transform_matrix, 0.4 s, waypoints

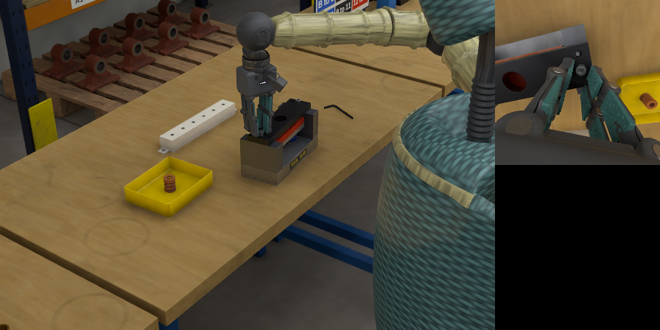R 692 -78 142, 0 0 -100, 18 98 0, 22. Base. Camera -605 1041 1051, 66 -55 -51, -65 -76 -3
matrix: -0.983 0.182 -0.003 0.692 0.182 0.983 0.003 -0.078 0.003 0.002 -1.000 0.142; gripper: 0.022
base: 0.000 0.000 0.000

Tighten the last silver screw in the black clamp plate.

matrix: -0.979 -0.203 -0.004 0.691 -0.203 0.979 0.003 -0.072 0.003 0.004 -1.000 0.141; gripper: 0.008
